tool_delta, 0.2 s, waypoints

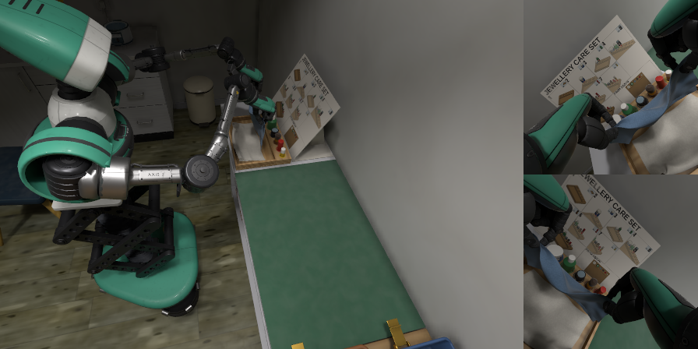R 38 675 845, 1 100 1, 94 -1 35, 0, tips 16 39 123, 16 54 124, 6 45 63, -10 43 56, -22 42 51. L -1 675 1014, 2 100 0, -100 2 -7, 0, tips 15 -39 123, 17 -53 124, 6 -45 62, -10 -43 56, -22 -42 51. Base. Camera 863, 4 76 65, 100 -5 0

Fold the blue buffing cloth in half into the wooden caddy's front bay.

R500500500500500500500t500509497i501492497m500500501r500500500l500500500 L500500500500500500500t501489496i501509496m500500500r500500500l501501501 B500500500
